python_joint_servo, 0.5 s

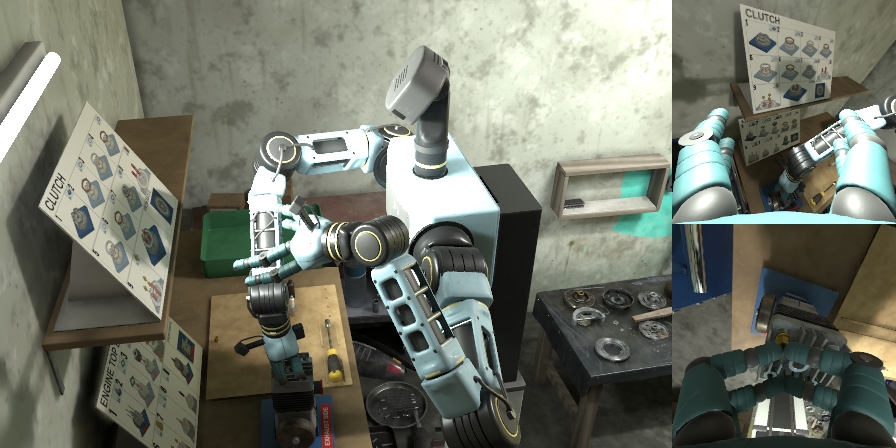R joints 102 -8 -125 86 113 -57 160, 367 73 207, -9 -1 -100, 20 -98 0, 0, tips 19 -9 108, 19 8 108, -19 5 107, -19 -5 107. L joints 11 70 41 143 -80 68 -58, 384 203 640, 74 -59 -32, -54 -81 23, 112, tips 19 66 131, 19 -66 131, -19 -66 131, -19 66 131. Torso joints 865. Base. Camera 399 1167 1305, -11 -83 -55, -99 16 -3
right.servo_j([1.778, -0.135, -2.179, 1.507, 1.971, -0.992, 2.798])
right.gripper.move(0.000)
right.move_thumb(0.019, -0.009, 0.108)
right.move_index(0.019, 0.008, 0.108)
right.move_middle(-0.019, 0.005, 0.107)
right.move_ring(-0.019, -0.005, 0.107)
left.servo_j([0.191, 1.222, 0.712, 2.502, -1.393, 1.188, -1.010])
left.gripper.move(0.112)
left.move_thumb(0.019, 0.066, 0.131)
left.move_index(0.019, -0.066, 0.131)
left.move_middle(-0.019, -0.066, 0.131)
left.move_ring(-0.019, 0.066, 0.131)
torso.move(0.865)
base.move(0.000, 0.000, 0.000)

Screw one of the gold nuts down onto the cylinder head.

right.servo_j([1.777, -0.144, -2.179, 1.499, 1.983, -0.992, 2.882])
right.move_thumb(0.019, -0.005, 0.106)
right.move_index(0.019, 0.002, 0.104)
right.move_middle(-0.019, 0.001, 0.104)
right.move_ring(-0.019, -0.001, 0.104)
left.servo_j([0.191, 1.221, 0.713, 2.502, -1.391, 1.190, -1.010])
